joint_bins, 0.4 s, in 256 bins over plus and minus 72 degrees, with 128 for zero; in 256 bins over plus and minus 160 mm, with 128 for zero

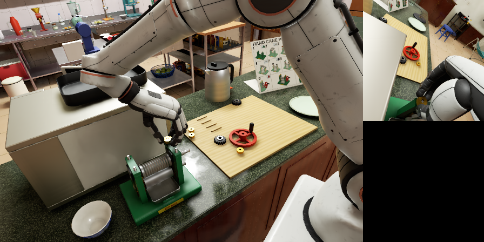R joints -17 29 89 -60 114 109, 564 46 187, -1 -1 -100, -57 -82 2, 15, tips 15 48 176, 30 82 177, 6 86 179, -18 80 173, -39 83 155. Torso joints 507. Base. Camera 124 413 626, 58 -59 -56, -75 -66 -9

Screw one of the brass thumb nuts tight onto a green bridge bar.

128 128 127 127 127 128 0 130 128 128 128 128 128 129 127 127 128 128 128 128 128 128 128 128 128 128
